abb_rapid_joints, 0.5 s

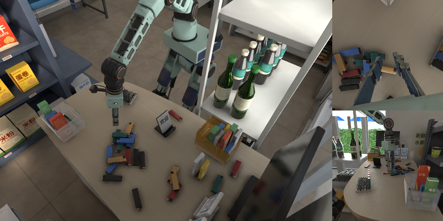R joints -26 49 -12 74 2 51 48, 638 176 80, 13 -8 -99, -51 -86 1, 34. Torso joints 383. Base. Camera 874 769 866, -43 -47 -77, -74 67 0
MoveAbsJ [-26.1,49.4,-11.5,74.2,2.3,51.4,48.3], vmax, fine, tool0;
g_MoveTo 33.7;
Set_torso [383.2];
Set_base [0.0,0.0,0.0];

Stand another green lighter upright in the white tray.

MoveAbsJ [-29.2,61.7,-15.6,56.4,5.0,59.5,65.7], vmax, fine, tool0;
g_MoveTo 33.1;
Set_base [0.0,0.1,0.0];
